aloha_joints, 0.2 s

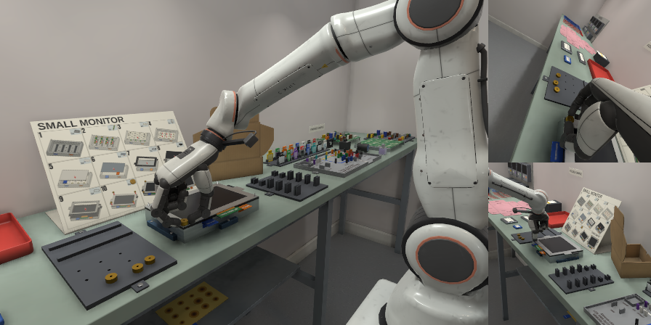R joints -6 3 114 29 63 -107, 524 189 39, 1 5 -100, 33 94 5, 3, tips 24 48 154, 26 84 156, 9 62 99, -14 57 89, -30 57 80. Torso joints 355. Base. Camera 11 531 339, 66 -71 -25, -73 -68 -2
[-0.100, 0.052, 1.993, 0.500, 1.107, -1.869, 0.03, 0.024, 0.048, 0.154, 0.026, 0.084, 0.156, 0.009, 0.062, 0.099, -0.014, 0.057, 0.089, -0.030, 0.057, 0.080, 0.355, 0.000, 0.000, 0.000]

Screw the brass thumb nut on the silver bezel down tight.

[-0.147, -0.070, 2.123, 0.551, 0.813, -1.492, 0.00, 0.025, 0.053, 0.152, 0.026, 0.078, 0.154, 0.009, 0.062, 0.095, -0.014, 0.058, 0.085, -0.030, 0.058, 0.077, 0.355, 0.000, 0.000, 0.000]
